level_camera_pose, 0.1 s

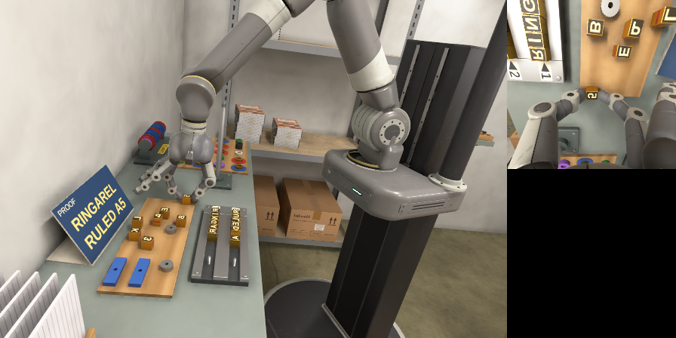R -125 422 767, -4 100 0, -100 -4 -5, 20, tips 0 -22 176, 30 121 160, 0 21 178, -30 124 157. Base. Camera 463, 5 39 92, 99 -13 0
R469606442496600500400496495020t500500500i500500500m500500500r500500500 B500500500

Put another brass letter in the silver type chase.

R469605442496600500400496495003t500507497m500489496r500496503
